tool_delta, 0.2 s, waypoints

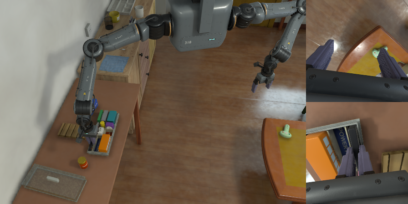R -362 1254 847, 0 100 0, -99 0 13, 13. L 652 1228 1215, 0 100 0, 95 0 32, 94. Base. Camera 1974, -2 74 67, 100 2 0

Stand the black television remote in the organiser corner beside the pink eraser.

R499500500500500500514 L500500500 B500500500
